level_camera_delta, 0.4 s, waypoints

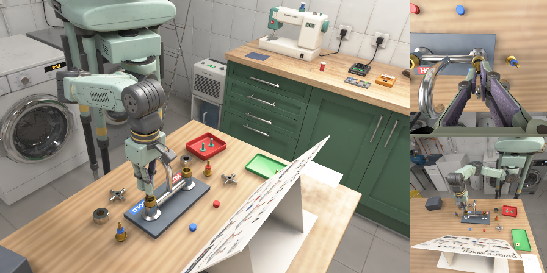R -113 559 591, -1 100 -1, -59 -1 -81, 7. Base. Camera 681, 3 56 83, 100 -6 0

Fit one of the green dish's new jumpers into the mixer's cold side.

R500510500500500500493 B500500500
